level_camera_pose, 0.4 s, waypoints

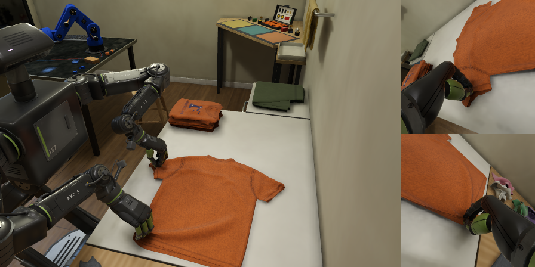R -196 748 590, 0 100 0, 96 0 -29, 0, tips 16 44 122, 21 58 125, 4 56 124, -13 53 121, -28 55 109. L -179 742 886, -1 100 0, -97 -1 -23, 0, tips 13 -39 125, 17 -51 126, 4 -50 125, -13 -47 122, -28 -49 109. Base. Camera 776, -1 56 83, 100 2 0
R451687398500600500596500471000t500500500i500500500m500500500r500500500l500500500 L455686472499600500403499477000t500500500i500500500m500500500r500500500l500500500 B500500500

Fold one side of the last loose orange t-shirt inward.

Rt501514494i500487495m500495498r500499500l500499500 L456685472t504474489i503516494m501506497
